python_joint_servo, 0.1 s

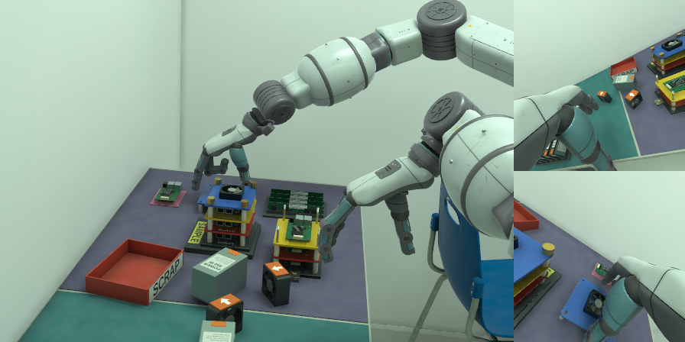R joints -30 117 35 81 82 -32 42, 830 -618 53, 1 0 -100, 96 -27 1, 75, tips 21 -7 153, 21 122 154, 9 54 84. L joints 119 29 -83 123 54 -97 90, 641 -50 179, 0 0 -100, -100 0 0, 119, tips 22 14 152, 30 -130 154, 6 -130 154. Torso joints 368. Camera 1000 915 695, -15 -92 -36, -99 15 5
right.servo_j([-0.519, 2.046, 0.615, 1.412, 1.437, -0.557, 0.727])
right.gripper.move(0.075)
right.move_thumb(0.021, -0.007, 0.153)
right.move_index(0.021, 0.122, 0.154)
right.move_middle(0.009, 0.054, 0.084)
left.servo_j([2.081, 0.505, -1.446, 2.148, 0.943, -1.700, 1.563])
left.gripper.move(0.119)
left.move_thumb(0.022, 0.014, 0.152)
left.move_index(0.030, -0.130, 0.154)
left.move_middle(0.006, -0.130, 0.154)
torso.move(0.368)

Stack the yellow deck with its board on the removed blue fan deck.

right.servo_j([-0.451, 2.030, 0.630, 1.427, 1.475, -0.632, 0.675])
right.gripper.move(0.086)
right.move_thumb(0.021, -0.014, 0.152)
right.move_index(0.021, 0.129, 0.153)
right.move_middle(0.009, 0.054, 0.091)
